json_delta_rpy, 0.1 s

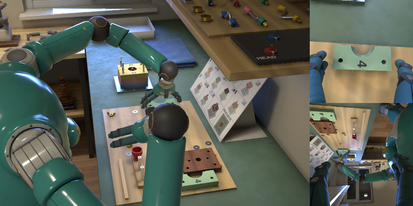R 302 -243 332, 8 76 -64, -100 10 -1, 126, tips 0 -75 146, 12 74 147, -12 74 147. L 606 310 43, 9 48 -87, 98 -21 -1, 126, tips 0 80 143, 12 -79 144, -12 -79 144. Base. Camera 27 -945 877, 34 78 -52, 91 -40 0

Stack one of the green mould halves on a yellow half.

{"left": {"position": {"x": -0.1, "y": 0.4, "z": -3.7}}}
